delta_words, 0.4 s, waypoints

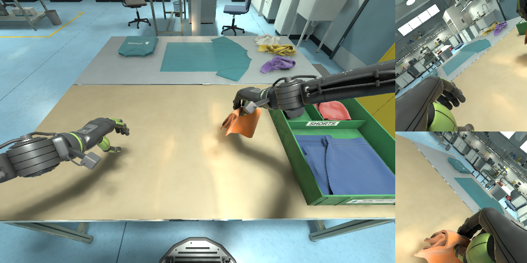R 156 426 450, -9 98 17, -41 -20 89, 6, tips 14 40 122, 21 60 126, 4 61 126, -13 54 122, -28 56 109. L -246 429 321, 17 94 30, -24 34 -91, 40, tips 15 -19 124, 21 -74 125, 4 -75 125, -13 -75 122, -28 -77 109. Base. Head 0 50. Camera 1438, 0 77 64, 100 0 0

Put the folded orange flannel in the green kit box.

R right 44 up 17 away 11 tipnear 4 cw 25 tipright 2 close 6t503516494i499487495m501492497r500499500l500500500 L right 0 open 1t500499500i500500500m500500500r500500500l500500500 B500500500
